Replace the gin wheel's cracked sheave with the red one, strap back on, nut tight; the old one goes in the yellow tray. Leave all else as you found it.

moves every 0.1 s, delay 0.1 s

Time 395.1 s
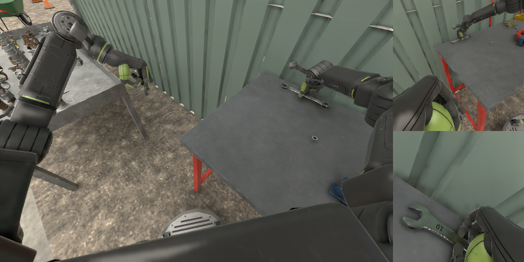C553 R633622397508599508573489567005t516533605i518561608m507545563r490543556l478542551e604553303 L456578345525588460416500446000t521456580i517452624m506456575r490460566l478461560e401569290 E490553

R499498499500500500500t500508496
hold
Rt499508495
hold
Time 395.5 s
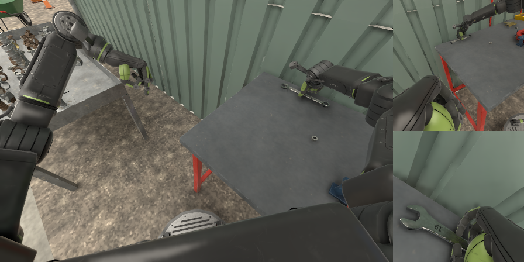C553 R633622397508599508574489567005t518532606i521560609m507545563r490543556l478542551e604553303 L455578346525588460416500446000t521456580i517452624m506456575r490460566l478461560e401568290 E490553

hold
hold
R499498499
hold
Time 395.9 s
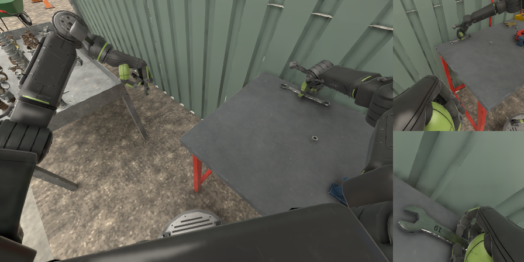C553 R633622397508599508574489567005t517532606i522560609m507545563r490543556l478542551e604553302 L455578345525588460416500446000t521456580i517452624m506456575r490460566l478461560e401568289 E490553

R499498499
hold
hold
hold
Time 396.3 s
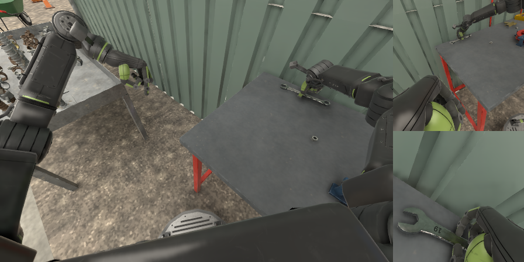C553 R633622397508599508574489567005t517532606i522560609m507545563r490543556l478542551e604553302 L455578345525588460416500446000t521456580i517452624m506456575r490460566l478461560e401568289 E490553

hold
Rt502508494
hold
R499500498t501505497i499493496
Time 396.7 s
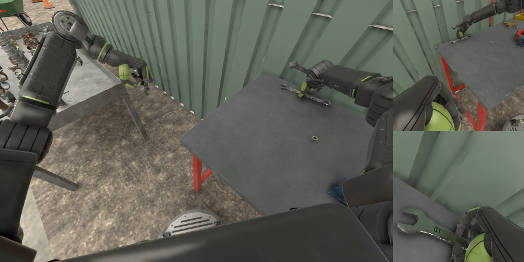C553 R633622397508599508574489567005t516532606i522560609m507545563r490543556l478542551e604553302 L455578345525588460416500446000t521456580i517452624m506456575r490460566l478461560e401568289 E490553

R499503498t499500500i500499500
R499504498499500500500t499497500i500502500
Rt500495500i501504500
Rt499489500i500511499m500499503r500499502l500499501
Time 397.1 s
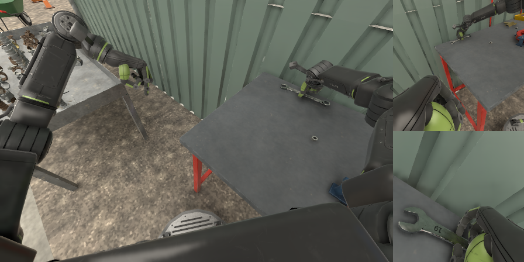C553 R633622397508599508574489567008t516531606i522562609m507545563r490543556l478542551e604554303 L455578345525588460416500446000t521456580i517452624m506456575r490460566l478461560e401568290 E490553

Rt498484502i497518499m500499506r500496504l501497503
R498497498t498482502i495515499r500499505l500499504
R498489498t499484501i496506499m500500506r500499503l500499503
R499482498t501489499i497499499m500500506r500501504l500501504
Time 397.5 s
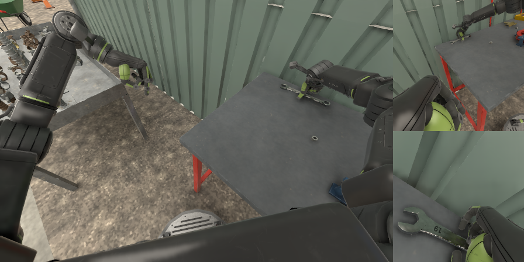C553 R633622397507599507574490567027t514519606i519578608m507544568r490541559l478540554e604553303 L456578345525588460416500446000t521456580i517452624m506456575r490460566l478461560e401568289 E490553

R499475498t501500499l501499504
R499469498t502504499r500501503l501499504
R499462498t501505498r500500502
R496458494t501503499
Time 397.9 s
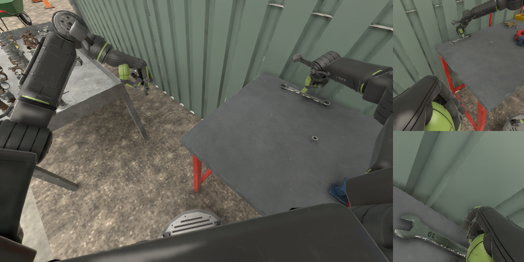C553 R633611397508599507574489567031t516515607i516577607m507544574r490542564l479539559e606547300 L455578345525588460416500446000t521456580i517452624m506456575r490460566l478461560e401568289 E490553

R494458487r500499501
R491464477500499500500r500499501
R486473466
R483481458r500499501
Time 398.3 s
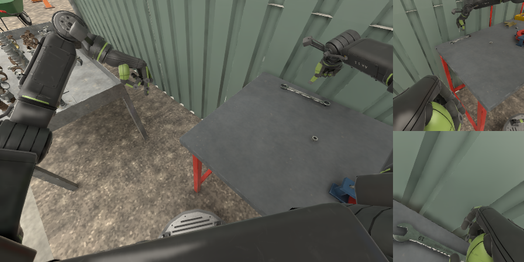C553 R631596392508599507574489567029t516517607i516577607m507544574r490541565l479539559e612543294 L455578345525588460416500446000t521456580i517452624m506456575r490460566l478461560e401568289 E490553

R481485456
R482488459
R485491466499500500500
R490494477
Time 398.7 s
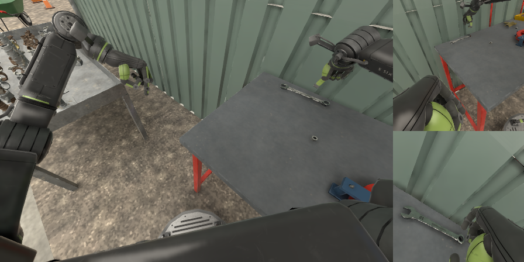C553 R623589375508599508573489567029t516517607i516577607m507544574r490540566l479539559e622544279 L455578345525588460416500446000t521456580i517452624m506456575r490460566l478461560e401568290 E490553

R495497490
R498499497
hold
hold
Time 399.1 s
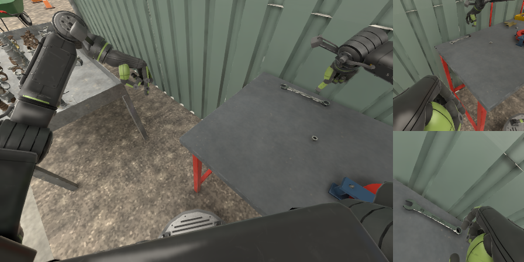C553 R621588369508599507574489567029t516517607i516577607m507544574r490540566l479539559e624545275 L455578346525588460416500446000t521456580i517452624m506456575r490460566l478461560e401568290 E490553

hold
hold
hold
hold
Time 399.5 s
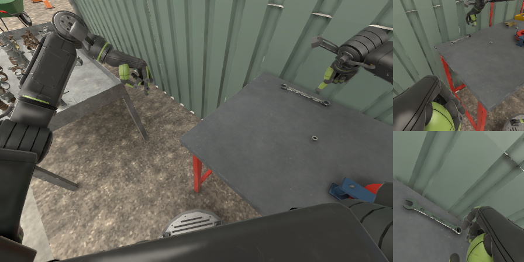C553 R621588369508599507574490567029t516517607i516577607m507544574r490540566l479539559e624545275 L455578346525588460416500446000t521456580i517452624m506456575r490460566l478461560e401568290 E490553

hold
hold
hold
hold
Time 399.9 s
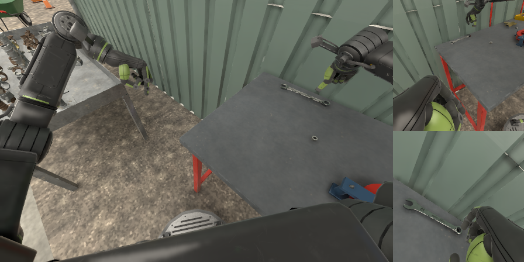C553 R621588369508599507574490567029t516517607i516577607m507544574r490540566l479539559e624545275 L455578346525588460416500446000t521456580i517452624m506456575r490460566l478461560e401568290 E490553

done
